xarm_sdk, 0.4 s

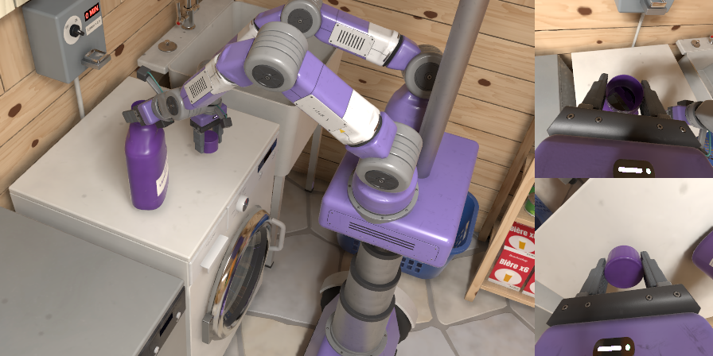R 551 -49 62, 0 1 -100, 36 93 1, 57. L 641 145 275, 75 -30 -59, -36 -93 0, 55. Camera -48 1140 1206, 24 -68 -69, -92 -39 7
right.set_servo_cartesian([551.3, -49.3, 62.0, 179.6, 0.0, 159.0])
right.set_gripper_position(518)
left.set_servo_cartesian([641.0, 145.2, 274.7, 179.7, -54.0, -21.0])
left.set_gripper_position(495)

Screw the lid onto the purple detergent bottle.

right.set_servo_cartesian([545.8, -54.1, 127.6, 179.9, 0.1, 169.4])
right.set_gripper_position(432)
left.set_servo_cartesian([623.3, 131.2, 289.1, 179.5, -54.8, -32.6])
left.set_gripper_position(409)
